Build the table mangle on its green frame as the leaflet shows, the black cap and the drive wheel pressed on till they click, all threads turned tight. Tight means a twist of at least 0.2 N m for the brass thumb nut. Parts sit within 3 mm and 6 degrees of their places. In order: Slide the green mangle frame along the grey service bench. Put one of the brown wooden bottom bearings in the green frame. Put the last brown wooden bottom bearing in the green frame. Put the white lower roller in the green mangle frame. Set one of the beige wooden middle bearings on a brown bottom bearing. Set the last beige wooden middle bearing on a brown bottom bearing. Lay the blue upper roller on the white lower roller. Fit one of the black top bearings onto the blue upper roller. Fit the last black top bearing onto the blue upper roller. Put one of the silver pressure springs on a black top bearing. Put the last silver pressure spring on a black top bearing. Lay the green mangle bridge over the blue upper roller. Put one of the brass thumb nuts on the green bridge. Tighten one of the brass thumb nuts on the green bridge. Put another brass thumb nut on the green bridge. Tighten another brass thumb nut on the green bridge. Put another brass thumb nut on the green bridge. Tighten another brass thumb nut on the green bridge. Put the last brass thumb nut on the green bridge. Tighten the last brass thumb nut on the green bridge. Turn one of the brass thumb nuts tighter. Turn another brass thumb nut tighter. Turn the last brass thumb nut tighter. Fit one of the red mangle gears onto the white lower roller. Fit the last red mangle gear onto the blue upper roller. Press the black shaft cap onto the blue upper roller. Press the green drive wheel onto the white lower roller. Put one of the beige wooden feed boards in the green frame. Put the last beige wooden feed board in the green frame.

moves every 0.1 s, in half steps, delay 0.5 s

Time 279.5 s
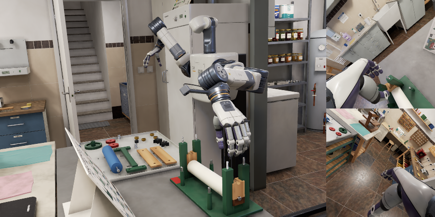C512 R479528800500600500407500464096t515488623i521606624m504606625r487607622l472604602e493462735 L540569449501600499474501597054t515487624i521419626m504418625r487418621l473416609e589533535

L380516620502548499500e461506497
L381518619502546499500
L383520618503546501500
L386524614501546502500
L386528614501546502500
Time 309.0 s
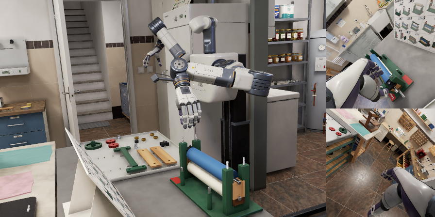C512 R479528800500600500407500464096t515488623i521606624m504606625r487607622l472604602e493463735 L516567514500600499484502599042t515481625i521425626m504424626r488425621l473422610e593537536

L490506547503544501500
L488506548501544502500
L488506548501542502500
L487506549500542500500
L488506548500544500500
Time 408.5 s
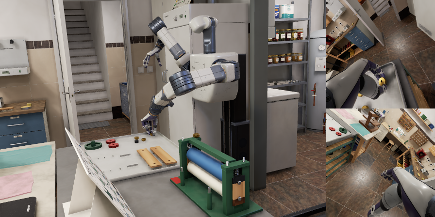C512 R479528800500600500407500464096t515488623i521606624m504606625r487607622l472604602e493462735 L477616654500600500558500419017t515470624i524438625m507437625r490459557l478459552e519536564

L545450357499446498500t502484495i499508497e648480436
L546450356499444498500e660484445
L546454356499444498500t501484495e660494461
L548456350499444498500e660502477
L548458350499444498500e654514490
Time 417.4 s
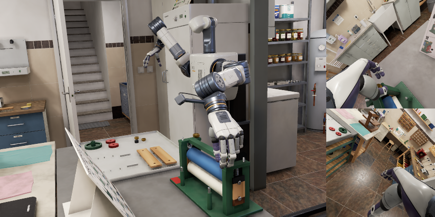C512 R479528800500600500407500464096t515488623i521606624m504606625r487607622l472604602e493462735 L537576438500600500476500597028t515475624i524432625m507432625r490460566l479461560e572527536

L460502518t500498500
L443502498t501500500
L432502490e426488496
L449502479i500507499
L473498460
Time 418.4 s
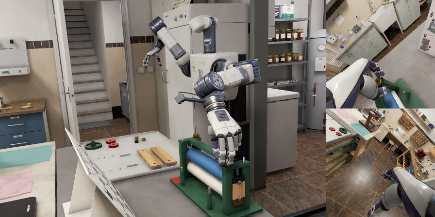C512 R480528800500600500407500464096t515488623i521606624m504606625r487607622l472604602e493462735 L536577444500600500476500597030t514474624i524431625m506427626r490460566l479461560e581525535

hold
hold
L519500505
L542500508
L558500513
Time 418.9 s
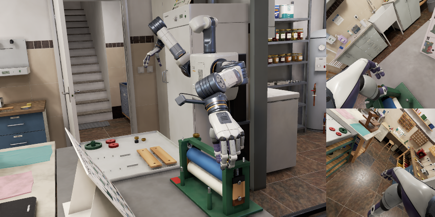C512 R480528800500600500407500464096t515488623i521606624m504606625r487607622l472604602e493462735 L537577438500600500476500597027t514474624i524432625m506432625r490460566l479461560e569527536

L561500518
L543500535t491497499
L516500548t491492499
L474500536t498497499
L452502509
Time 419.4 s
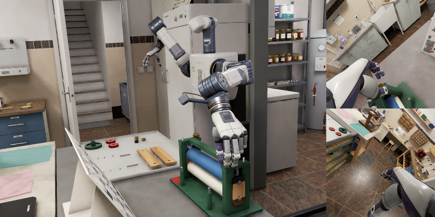C512 R479528800500600500407500464096t515488623i521606624m504606625r487607622l472604602e493462735 L539576439500600500476500597029t521476625i524432625m506432625r490460566l479461560e575526535

L439502491t502501500
L434502485i501504500e424490500
L460502470i500507500e418492501
L486498455i500502500
L522498462m500503499
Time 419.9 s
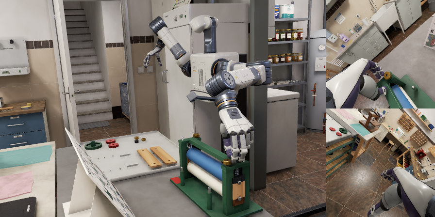C512 R480528800500600500407500464096t515488623i521606624m504606625r487607622l472604602e493462735 L545576446500600500475500597028t513474624i523430625m506432625r490460566l479461560e592527535

L540500486
L556500505
L560500512
L548500528t493497500
L522498547t491492499m500499500
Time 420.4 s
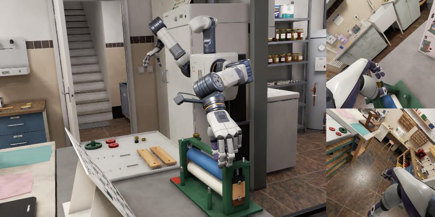C512 R479528800500600500407500464096t515488623i521606624m504606625r487607622l472604602e493462735 L536577439500600500476500597028t515475624i524433626m506431626r490460566l479461560e574526535

L483500542
L457502518t500499500
L441502494
L431502489
L449502476i500506499
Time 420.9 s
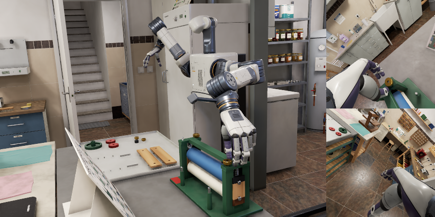C512 R479528800500600500407500464096t515488623i521606624m504606625r487607622l472604602e493462735 L546576442500600500476500597030t516477625i524432625m506432625r490460566l479461560e586526535

L477500460i500503499m501505499
L513498458m500505499
L538500478i500499500m500501500
L552500498
L559500510
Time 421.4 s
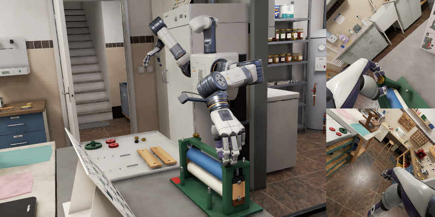C512 R480528800500600500407500464096t515488623i521606624m504606625r487607622l472604602e493462735 L537577444500600500475500597031t514475624i524431626m506426626r490460566l479461560e584526535

L553500525
L534498543t491494499e588498505
L498500545t494493498e552494502
L464502525t499498499
L445504501t501500500
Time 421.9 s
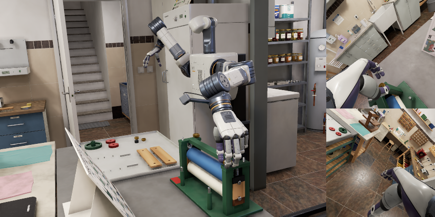C512 R479528800500600500407500464096t515488623i521606624m504606625r487607622l472604602e493462735 L540577439499600500476500597031t522477625i524432625m506432625r490460566l479461560e577527535

L434502489i500502500
L442502480i500507499
L467500463i500506499
L499500454i500501500m501506499
L531500470
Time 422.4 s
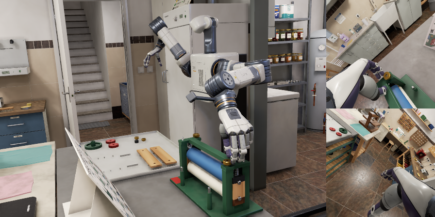C512 R480528800500600500407500464096t515488623i521606624m504606625r487607622l472604602e493462735 L544577446500600500475500597029t513474624i523428626m506432625r490460566l479461560e591526535

L544500493
L537500504m499500500
hold
Lt493498500m500499500
Lt491496499
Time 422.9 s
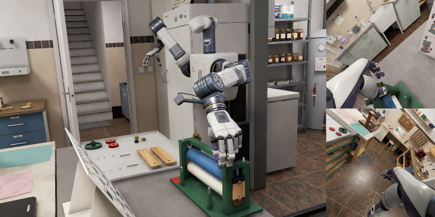C512 R479528800500600500407500464096t515488623i521606624m504606625r487607622l472604602e493462735 L536577439500600500476500597027t515475624i524433625m507432625r490460566l479461560e573526536

Lt490495499
Lt490494498
Lt490493498
L522502499t490491498
L541502504t491490498
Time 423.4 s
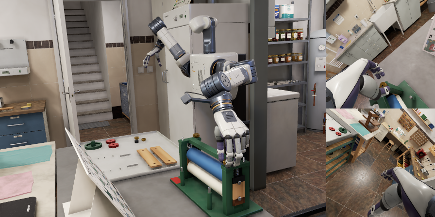C512 R479528800500600500407500464096t515488623i521606624m504606625r487607622l472604602e493462735 L540576439499600500476500597032t521478625i524432625m506432625r490460566l479461560e578526535

L546502520t492488497
L526500541t495487497
L488500544t503498500
L458500524t506504502
L443502501t506505502
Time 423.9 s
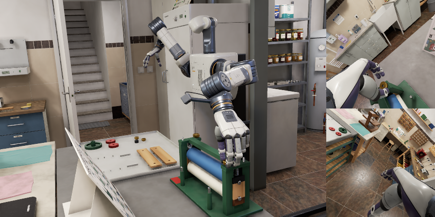C512 R479528800500600500407500464096t515488623i521606624m504606625r487607622l472604602e493462735 L541576440500600500476500597034t515481625i524432625m507431625r490460566l479461560e579526535

L434502489t504504501e426486496
L446502478
L471498461i500505499m500505499
L505498456i500501500m500506499
L533498474m500502500
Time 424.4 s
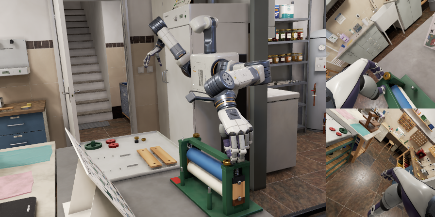C512 R480528800500600500407500464096t515488623i521606624m504606625r487607622l472604602e493462735 L544577446500600500475500597027t512472624i523428626m507431625r490460566l479461560e591526535

L551500496i500499500m500500499
L561502509m500499500
L557500518t496499500
L538500538t491496499
L504500546t492492499
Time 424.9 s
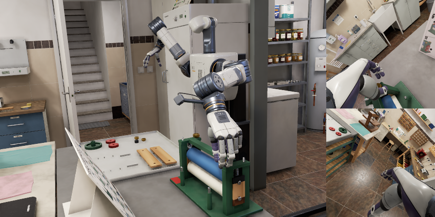C512 R479528800500600500407500464096t515488623i521606624m504606625r487607622l472604602e493462735 L536577439500600500476500597027t515475624i524432625m506432625r490460566l479461560e572526536

L467502531t498498500
L447504505t501500500
L437504490
L438502485i501505500
L463500468i500506499
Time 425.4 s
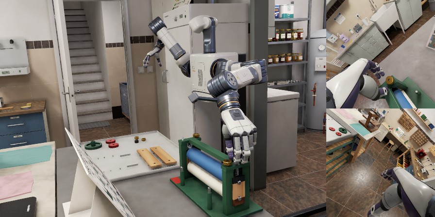C512 R480528800500600500407500464096t515488623i521606624m504606625r487607622l472604602e493462735 L546576444500600500476500597029t515476624i524432625m506431625r490460566l479461560e588526535

L492500454i500502500m500506498
L528500465
L545500490i500499500m500501500e530494496
L558500508
L560500516
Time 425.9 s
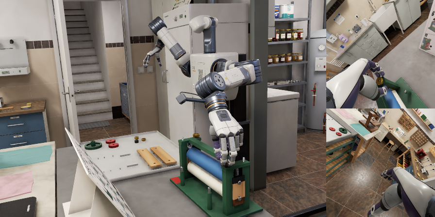C512 R479528800500600500407500464096t515488623i521606624m504606625r487607622l472604602e493462735 L536577444500600500476500597030t515475624i524431626m506428626r490460566l479461560e582526535

L544500532t492497500
L518500547t491493499
L475502537t497497499
L456502512t500499500
L440502493t502500500
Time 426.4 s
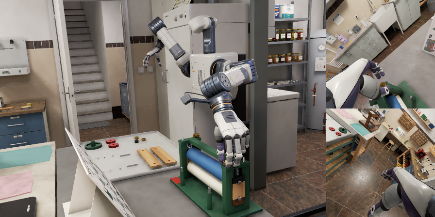C512 R479528800500600500407500464096t515488623i521606624m504606625r487607622l472604602e493462735 L541577440499600500476500597032t522479625i524432625m506432625r490460566l479461560e578525535

L432502486
L454502471i500507499
L479500455
L517500461i500501500
L539500484i500499500
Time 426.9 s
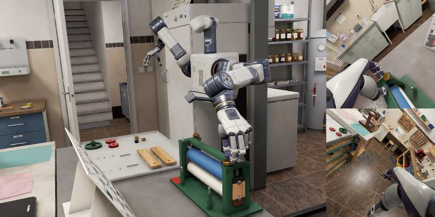C512 R480528800500600500407500464096t515488623i521606624m504606625r487607622l472604602e493462735 L543577446500600500475500597030t514474624i523427626m506432625r490460566l479461560e590526535

L556500505t500501500
L563498513e585488495
L557500511t492500500e569494500
Lt490496500
Lt491494499
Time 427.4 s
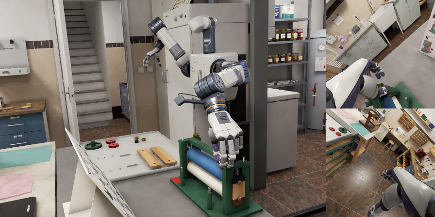C512 R479528800500600500407500464096t515488623i521606624m504606625r487607622l472604602e493462735 L537577439500600500476500597027t515474624i524433625m506432625r490460566l479461560e571526536

Lt499498500
hold
Lt502500500
hold
L503498501t501500500
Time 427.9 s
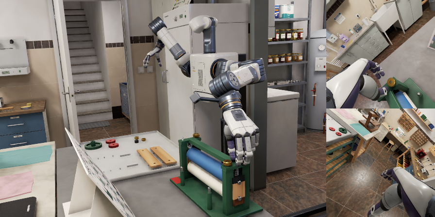C512 R480528800500600500407500464096t515488623i521606624m504606625r487607622l472604602e493462735 L548577441500600500476500597029t515476625i524432625m506432625r490460566l479461560e586525535

L501498502
hold
hold
hold
hold
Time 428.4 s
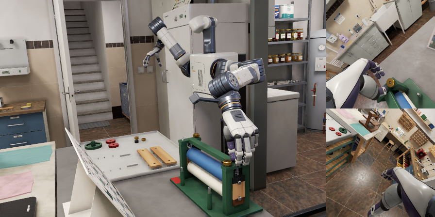C512 R479528800500600500407500464096t515488623i521606624m504606625r487607622l472604602e493462735 L547577441500600500476500597028t514474624i524432625m506432625r490460566l479461560e586525535

L494498526
L485496546
L469498539
L456502512
L442504492
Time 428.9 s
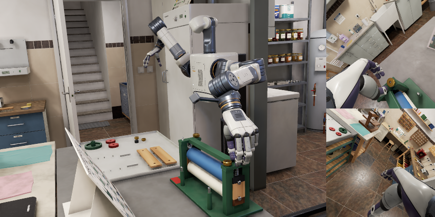C512 R479528800500600500407500464096t515488623i521606624m504606625r487607622l472604602e493462735 L547576441500600500476500597028t515474624i524432625m506432625r490460566l479461560e587525535

L438508485i501504500
L456510468
L471508450
L513508458
L539500484i500499500
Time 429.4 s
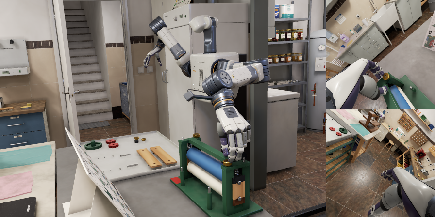C512 R480528800500600500407500464096t515488623i521606624m504606625r487607622l472604602e493462735 L542575446500600499475501597029t515474624i523428625m506432625r490460566l479461560e590525535

L560496507
L563496517
L547500530
L515504547t493499500
L476502539t498500500e535494505
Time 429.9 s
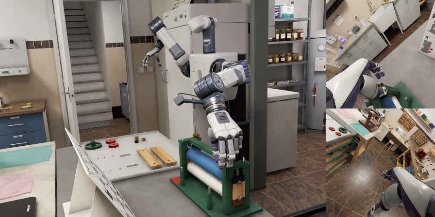C512 R478528800500600500407500464096t515488623i521606624m504606625r487607622l472604602e493462735 L537577439501600500476500597027t515474624i524433625m506432625r490460566l479461560e572526536

L456502516
L445502497t501500500
L434504489i500503500
L453508474i500504500
L466510453
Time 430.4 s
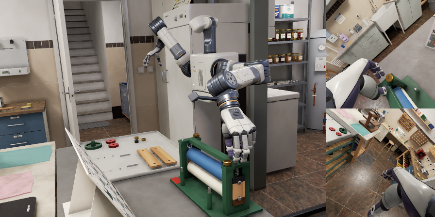C512 R480528800500600500407500464096t515488623i521606624m504606625r487607622l472604602e493462735 L546576446500600500476500597028t514474625i524432625m506432625r490460566l479461560e591526535

L501510453i500501500m501504499
L533504477i500499500
L554496501
L564496514m500499500
L555498524
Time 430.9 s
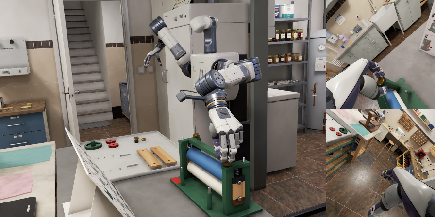C512 R480528800500600500407500464096t515488623i521606624m504606625r487607622l472604602e493462735 L536575443500600500475500597028t515474625i523432626m506430625r490460566l479461560e581524535

L531502542t492498499
L488502544
L461502525t499500500e495488499
L445502501t501500500e450486497
L435502491
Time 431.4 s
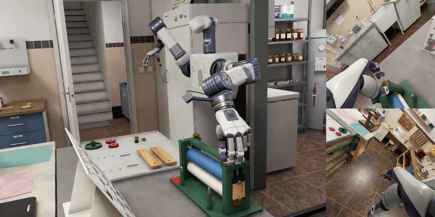C512 R480528801500600500407500464096t515488623i521606624m504606625r487607622l472604602e493462735 L544576441500600500476500597030t520476625i524432626m506432625r490460566l479461560e581525535

L449504488t501503500i501502499m500497500
L488504484i501501499
L521502484
L528502489i500499500m501502500
hold
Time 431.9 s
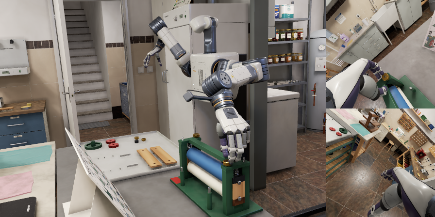C512 R480528800500600500407500464096t515488623i521606624m504606625r487607622l472604602e493462735 L541576446500600499475501597031t514475624i523427626m506431625r490460566l479461560e589524535

Lm500500501
Lm499500500
hold
hold
L502502499
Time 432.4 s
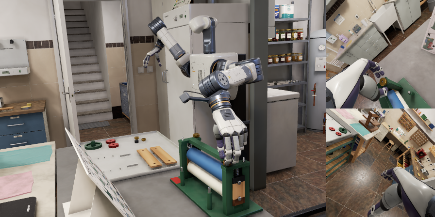C512 R479528800500600500407500464096t515488623i521606624m504606625r487607622l472604602e493462735 L540576443500600500476500597034t515477624i524429625m506428625r490460566l479461560e584524535

L502502496
hold
L499502498
hold
hold
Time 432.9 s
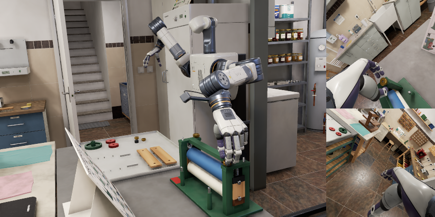C512 R479528800500600500407500464096t515488623i521606624m504606625r487607622l472604602e493462735 L540576443500600500476500597034t515477624i524429625m506429625r490460566l479461560e584524535

hold
L496466514500506500500t500502500i500498500m500498500
L487436530500516500500
L473438566500536500500
L464468597500552500500
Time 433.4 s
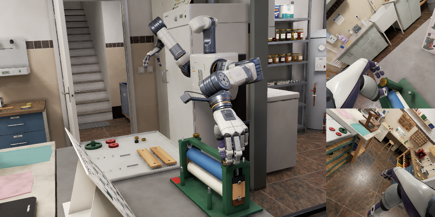C512 R479528800500600500407500464096t515488623i521606624m504606625r487607622l472604602e493462735 L541576443500600500476500597034t515477624i524429625m506429625r490460566l479461560e583525535

L454490621500564500500
L445498633501572502500
L440500641503576501500
L440502645503578501500
L440504645502578499500
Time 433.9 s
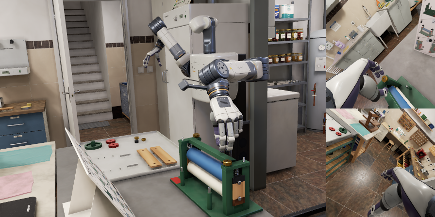C512 R479528800500600500407500464096t515488623i521606624m504606625r487607622l472604602e493462735 L537567451500600500491500600037t515479624i524427625m506427625r490460566l479461560e590523536

L442506644502578499500
L442508644503578501500
L440512645503578501500
L439514646503580501500
L440516645503578501500
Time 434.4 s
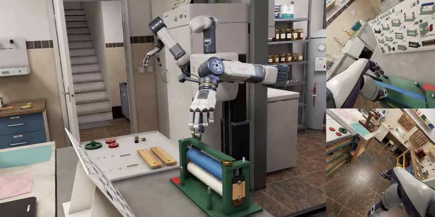C512 R479528800500600500407500464096t515488623i521606624m504606625r487607622l472604602e493462735 L525566483500600499548501588037t515479624i524427625m506427625r490460566l479461560e610531539

L440516645503578501500
L440520645503578501500
L441522642502578499500e446476483
Re498496501 L440524648502580499500e429466481
L439526646502578499500e416458482
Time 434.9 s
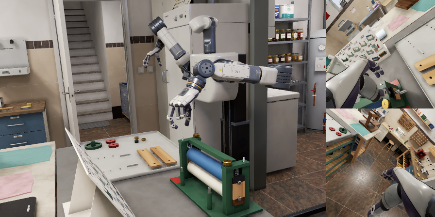C512 R480528800500600500407500464096t515488623i521606624m504606625r487607622l472604602e493462735 L511568517500600499591500541037t515479624i524427625m506427625r490460566l479461560e614533541

L440528645503578501500e397458485
L440532645504578500500e381462490
L440534645504578500500e371468496
L439536646502578499500e353476506
L440538645500576500500e349488518
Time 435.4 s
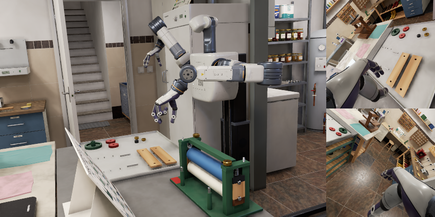C512 R480528800500600500407500464096t515488623i521606624m504606625r487607622l472604602e493461735 L497573552500600499598499478037t515479624i524427625m506427625r490460566l479461560e604528538

L440540648503576501500e341502532
L440540645503576501500e338518547
L440542645503576501500e334526565
L442544644500576500500
L447548632500570500500
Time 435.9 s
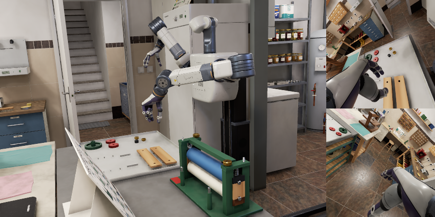C512 R480528800500600500407500464096t515488623i521606624m504606625r487607622l472604602e493462735 L484580586500600499565499424037t515479624i524427625m506427625r490460566l479461560e576519536

L455554614501560502500e382548591
L469560575503540501500
L487564537501520502500
L498552508500506500500
L502528499
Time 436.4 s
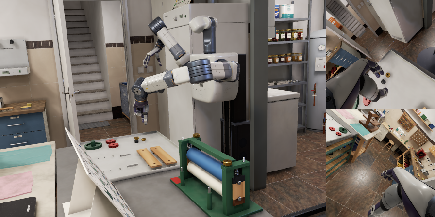C512 R479528800500600500407500464096t515488623i521606624m504606625r487607622l472604602e493462735 L470590620500600499507499400037t515479624i524427625m506427625r490460566l479461560e537523549

hold
hold
hold
hold
L503522498
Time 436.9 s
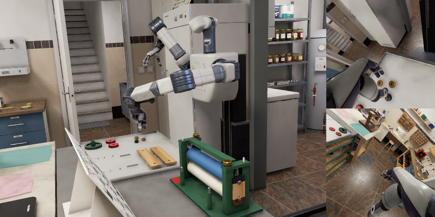C512 R479528800500600500407500464096t515488623i521606624m504606625r487607622l472604602e493462735 L465603634500600500483500401037t515479624i524427625m506427625r490460566l479461560e519534563

L507542496
L507554496e501526502
L503548498501500502500e501520502
L502544499
L502540499
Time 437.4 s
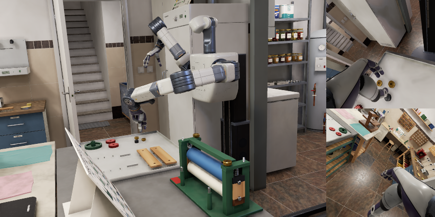C512 R479528800500600500407500464096t515488623i521606624m504606625r487607622l472604602e493462735 L465604634500600500483500401037t515479624i524427625m506427625r490460566l479461560e519534563

L502526499
L500510500
hold
hold
hold
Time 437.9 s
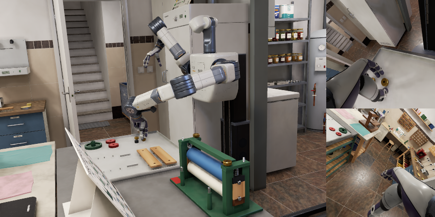C512 R479528800500600500407500464096t515488623i521606624m504606625r487607622l472604602e493462735 L466615633500600500483500401037t515479624i524427625m506427625r490460566l479461560e519540564

hold
hold
L501500502
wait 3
Lt500495500i500504500m500504500
hold
Lt500495500i500504500m500504500
Lt500496500i500504500m500504500
Lt500496500i500504500m500504500
Lt500496500i500504500m500504500
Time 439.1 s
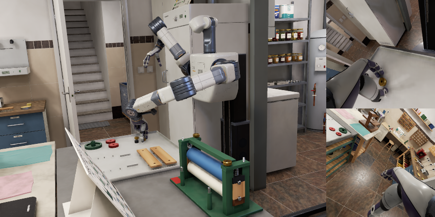C512 R479528800500600500407500464096t515488623i521606624m504606625r487607622l472604602e493462735 L466618633500600500483500401037t515479624i524427625m506427625r490460566l479461560e519542564

Lt500496500i500504500m500504500
Lt500496500i500504500m500504500
Lt500501500i500504500m500499500
Lt500497499i500501500m500501499
Lt501490497i499503499m500504498r500500498l500500498
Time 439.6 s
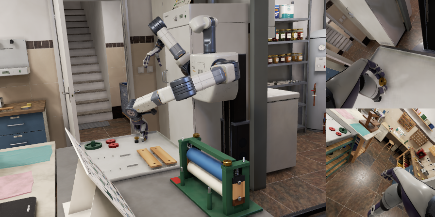C512 R479528800500600500407500464096t515488623i521606624m504606625r487607622l472604602e493462735 L466618633500600500483500401025t515473624i524433625m506433625r490460566l479461560e519542564

Lt501486496i499504498m500506498r500500497
Lt501489497l501500497
Lt501489497m500506498r500500497l501500497
Lr500500497
Ll500500498
Lr500500497l500500498
